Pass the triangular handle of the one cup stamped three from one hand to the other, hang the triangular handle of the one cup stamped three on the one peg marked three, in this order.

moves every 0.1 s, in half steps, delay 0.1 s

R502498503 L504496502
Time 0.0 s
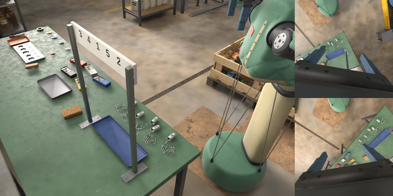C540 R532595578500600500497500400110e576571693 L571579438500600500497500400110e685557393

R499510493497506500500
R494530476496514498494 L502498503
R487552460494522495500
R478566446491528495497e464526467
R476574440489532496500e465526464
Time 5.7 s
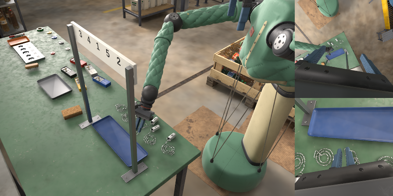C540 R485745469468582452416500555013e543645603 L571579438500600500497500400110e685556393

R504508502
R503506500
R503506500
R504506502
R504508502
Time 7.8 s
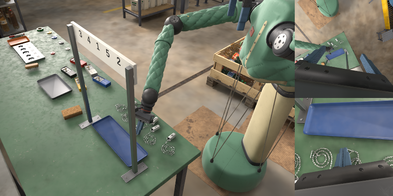C540 R485750468468582452417500556001e543649602 L571579438500600500497500400110e685556393

R504462502496498495500 L486506524501504507493
R505438506495498491500 L479508532502504509500
R509422508493498485500 L477510536502504509494
R517408515488498479500 L475512540501504512500
R527406522486496473500 L472514542503506513495
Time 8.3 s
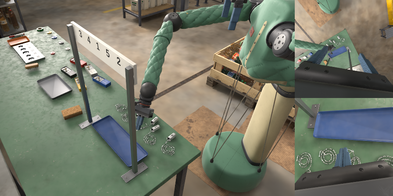C540 R486738469475582449417508555001e542645608 L566581443495600501494501400097e682555394

R531402524485496471500 L467516546503508513500
R534404524485494471500 L464518545503506513494
R532406525486494473500 L466516544503506513500
R534406527485496471500e501514540 L466516544503508513494
R535404526485496471500 L466516547504508515500
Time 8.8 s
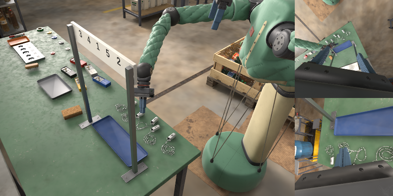C540 R494711476500578438421538548001e541643628 L555587456482598504488502401080e674553395

R534404527485496471500 L466516547504506515494
R532406528485494471500 L466516547503506513500
R532406528485494471500 L466516547503506513494
R531406529485496471500 L464516548502506516500
R531410527486496473500 L466516547502506516495
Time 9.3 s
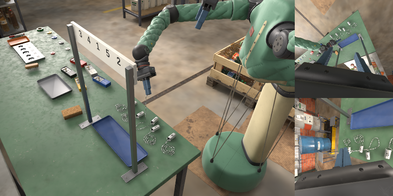C540 R502686483522566428433564538001e542645640 L544592468470595508481502402068e667550397

R532408528485494471500 L466516547503508513500
R532408525485494471500 L467516546503508513494
R529406528485496471500 L464516545504506515500
R528408526486496473500 L464514545504506515494
R528408526485496471500 L466516547503508513500
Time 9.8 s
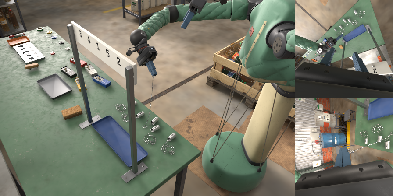C540 R510661490540548422452583527001e543648647 L534598480459590512475502403051e659547400

R523406523485496471500e502514499 L466518547503508513495
R515406519485494471500e500510490 L469518545503506513500
R510402513485494471500 L469518539501506512500
R505404509485496471500 L472522532502504509500
R499406506486496473500 L476524524502502506500
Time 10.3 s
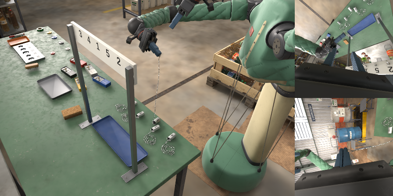C540 R514636494553525419476596513001e543650648 L524604491451585516469500405046e650544405

R499416506486496473500 L481524518501502504500
R498426504486496473500 L484522512501500504497
R498446504487496477500 L487520510501500502500
R501460504489498483500 L492516509
R501478504 L496510505
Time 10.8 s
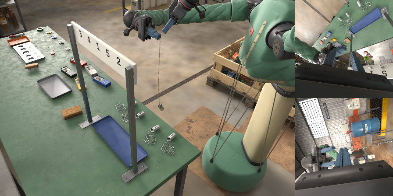C540 R513618495559504419497600502001e543652644 L518610495448584517468500405043e645543407

hold
hold
hold
hold
L502496503
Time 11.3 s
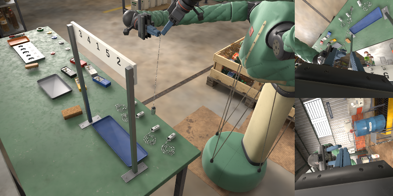C540 R512616495559500419501600500001e543653643 L518612495448584518468500405043e644543407

hold
hold
hold
hold
hold
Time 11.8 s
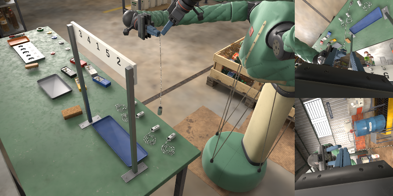C540 R512616495559500419501600500001e543653643 L517612495448584518468500405043e644543407

R505496504 L506494505
R505496504 L506492505
hold
hold
hold
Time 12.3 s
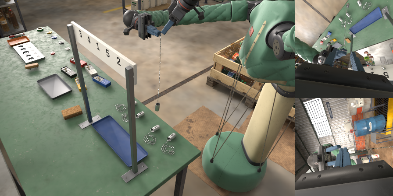C540 R513616495559500419500600500001e543653643 L518611495448584518468500405043e644543407

hold
R504496502
hold
hold
hold
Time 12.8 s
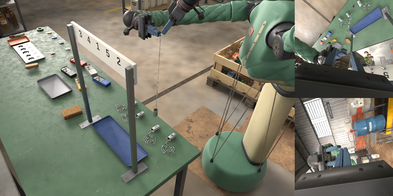C540 R513616495559500419501600500001e543653643 L518611495448584518468500405043e644543407

hold
hold
hold
hold
hold
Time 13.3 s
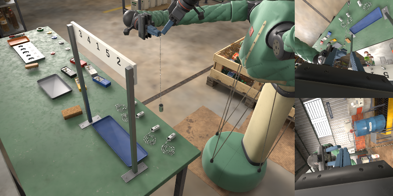C540 R513616495559500419501600500001e543653643 L518611495448584518468500405043e644543407

hold
hold
hold
hold
hold
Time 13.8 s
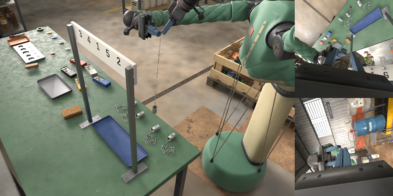C540 R513616495559500419501600500001e543653643 L518611495448584518468500405043e644543407

hold
hold
hold
hold
hold
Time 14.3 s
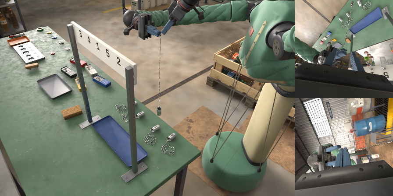C540 R513616495559500419501600500001e543653643 L518611495448584518468500405043e644543407

hold
hold
hold
hold
hold
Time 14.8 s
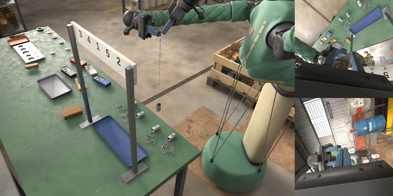C540 R513616495559500419501600500001e543653643 L518611495448584518468500405043e644543407

hold
hold
hold
hold
hold
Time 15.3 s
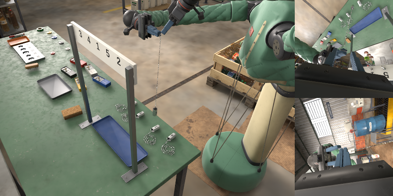C540 R513616495559500419501600500001e543653643 L518611495448584518468500405043e644543407

hold
hold
hold
hold
L499504506
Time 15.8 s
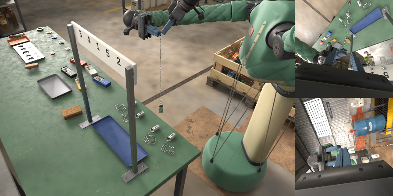C540 R513616495559500419501600500001e543653643 L518611495448584518468500405043e644543407

L495512506499502498497e468496515
L492516506e464496515
L491516507499502498500e462502509
L492516506499502498500
L494512505499502498500
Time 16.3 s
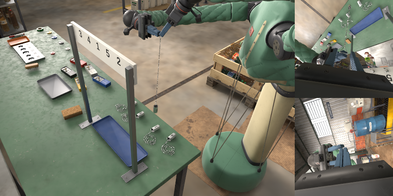C540 R512616495559500419501600500001e543653643 L515616496450585518467500406040e640542409

L498504504499500498500
hold
hold
L504498502500500500460
L502498503
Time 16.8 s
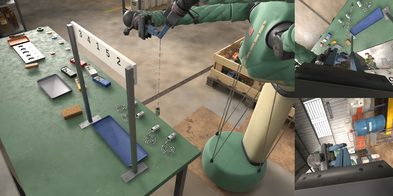C540 R513616495559500419501600500001e543653643 L514617496451585517467500406040e639542410

hold
hold
hold
hold
hold
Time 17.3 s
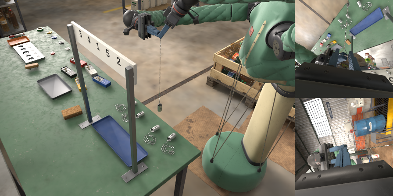C540 R512616495559500419501600500001e543653643 L514617496451585517467500406029e639542410

hold
hold
hold
hold
hold
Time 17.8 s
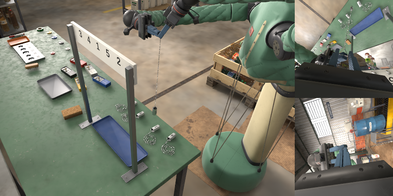C540 R513616495559500419501600500001e543653643 L514617496451585517467500406029e639542410

hold
hold
hold
hold
hold
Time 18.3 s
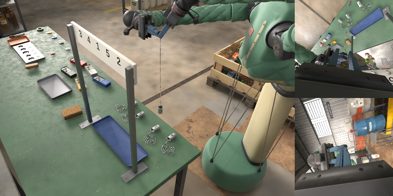C540 R513616495559500419501600500001e543653643 L514617496451585517467500406029e639542410

hold
hold
hold
hold
hold
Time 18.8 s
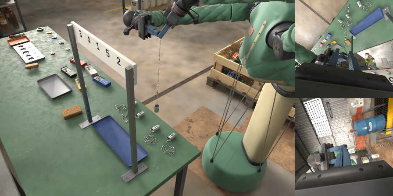C540 R513616495559500419501600500001e543653643 L514617496451585517467500406029e639542410

hold
hold
hold
hold
hold
